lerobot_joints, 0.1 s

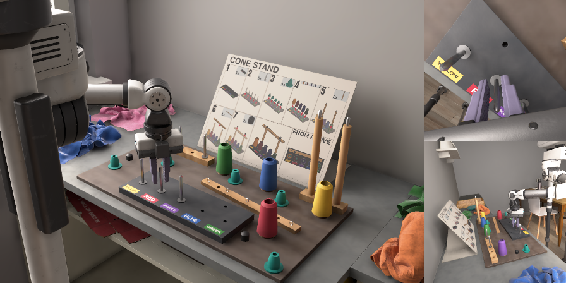R joints -82 80 101 124 104 87 80, 608 126 68, 0 0 -100, 84 -54 0, 19. Torso joints 688. Base. Camera -161 -653 687, 71 56 -43, 63 -78 1
{"j1.pos": -82.2, "j2.pos": 80.1, "j3.pos": 100.5, "j4.pos": 124.0, "j5.pos": 104.3, "j6.pos": 86.9, "j7.pos": 79.9, "grip.pos": 17, "t1.pos": 687.6, "forward.pos": 0.0, "left.pos": 0.0, "turn_left.pos": 0.0}

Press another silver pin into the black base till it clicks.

{"j1.pos": -82.2, "j2.pos": 82.6, "j3.pos": 97.5, "j4.pos": 119.2, "j5.pos": 100.4, "j6.pos": 87.0, "j7.pos": 92.1, "grip.pos": 17, "t1.pos": 687.5, "forward.pos": 0.0, "left.pos": 0.0, "turn_left.pos": 0.0}
